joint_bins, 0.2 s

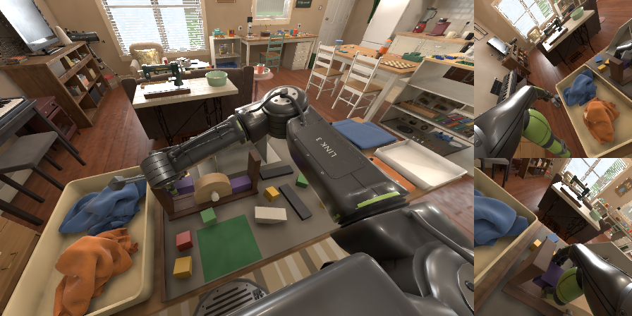R joints 98 5 -107 100 58 -78 103, 468 66 928, 0 0 -100, 100 0 0, 40, tips 16 20 124, 23 75 125, 6 75 124, -10 43 56, -22 42 51. L joints -14 85 71 120 98 -109 27, 296 415 1195, 0 0 -100, -100 0 0, 96, tips 15 12 123, 23 -106 124, 6 -106 125, -10 -40 66, -21 -39 60. Torso joints 407. Base. Head -20 45. Camera 98 -25 1384, 66 -24 -71, -34 -94 0

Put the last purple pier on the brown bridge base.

122 120 124 120 123 128 130 68 128 128 128 128 128 128 128 128 128 128 128 128 128 128 128 128 128 128 128 128 128 128 255 128 128 128 128 128 128 128 128 128 128 128 128 128 128 128 128 128 128 128 128 128
